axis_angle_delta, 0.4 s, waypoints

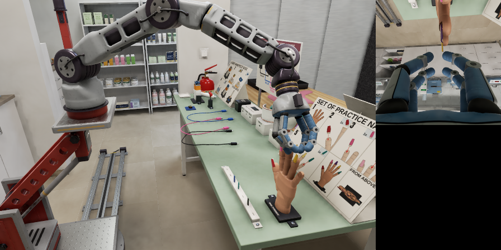R 816 -518 257, -5 -58 -81, 100 -7 -1, 16, tips 18 -16 147, 18 16 147, -18 15 146, -18 -15 146. Base. Camera 427 -1014 577, 17 90 -40, 98 -20 -3

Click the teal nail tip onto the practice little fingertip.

position: -5.4 4.1 -1.4; rotation: -0.98 -0.02 0.21 3.3; gripper: 1.6; index: 0.0 0.0 0.0; middle: 0.0 0.0 0.0; ring: 0.0 0.0 0.0
base: 0.0 0.0 0.0
